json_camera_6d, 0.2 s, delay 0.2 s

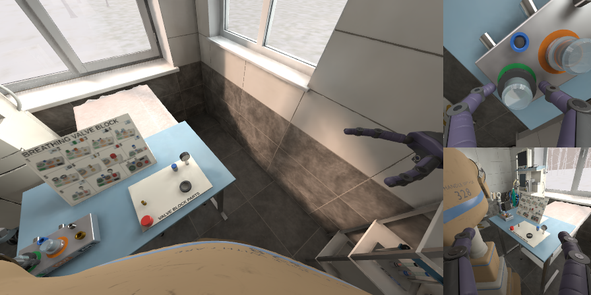R 322 10 322, -98 7 19, 8 -70 71, 126, tips 0 -74 146, 0 74 147. L -698 404 517, 1 62 79, 100 -2 0, 67, tips 0 42 146, 0 -42 146. Base. Camera 729, 0 -62 -78
{"right": {"position": [0.322, 0.010, 0.322], "rotation": [-0.182, -0.711, -0.679, 0.084, -0.699, 0.710], "gripper": 0.126, "thumb": [0.000, -0.074, 0.146], "index": [0.000, 0.074, 0.147]}, "left": {"position": [-0.698, 0.404, 0.517], "rotation": [-0.014, -0.787, 0.617, 1.000, -0.016, 0.002], "gripper": 0.067, "thumb": [0.000, 0.042, 0.146], "index": [0.000, -0.042, 0.146]}, "base": [0.000, 0.000, 0.000]}

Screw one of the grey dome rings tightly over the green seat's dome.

{"right": {"position": [0.322, 0.011, 0.322], "rotation": [-0.183, -0.710, -0.680, 0.083, -0.700, 0.709], "gripper": 0.126, "thumb": [0.000, -0.074, 0.146], "index": [0.000, 0.074, 0.147]}, "left": {"position": [-0.697, 0.403, 0.518], "rotation": [-0.819, -0.448, 0.359, 0.574, -0.643, 0.507], "gripper": 0.068, "thumb": [0.000, 0.043, 0.146], "index": [0.000, -0.042, 0.146]}, "base": [0.000, 0.000, 0.000]}
